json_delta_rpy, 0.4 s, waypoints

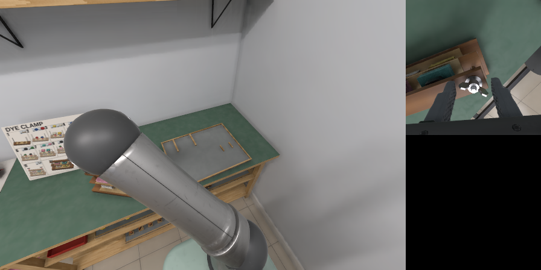R 479 275 914, 0 0 -100, -74 -68 0, 47. Base. Camera 7 118 1550, 64 -28 -72, -39 -92 0

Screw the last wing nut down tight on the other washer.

{"arm": {"position": {"x": -0.6, "y": 0.4, "z": -0.3}, "rotation": {"roll": -0.1, "pitch": -0.1, "yaw": 53.2}}}
